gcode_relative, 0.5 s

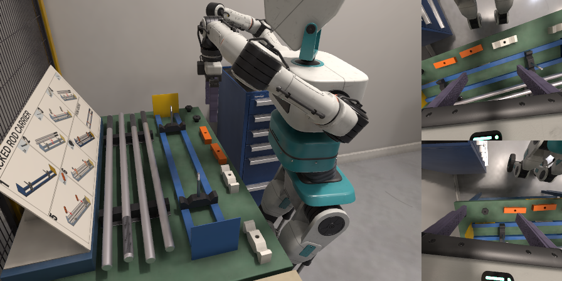R 318 -397 256, -1 0 -100, 0 100 0, 128. L 373 -6 260, 0 0 -100, 0 100 0, 128. Base. Camera 471 878 670, -10 -85 -51, -99 10 2

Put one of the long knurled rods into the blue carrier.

T1 G91 G1 X-0.9 Y-0.7 Z-0.4
T2 G91 G1 X0.3 Y-0.9 Z-0.3
M100 (base) 33.8 2.1 7.3
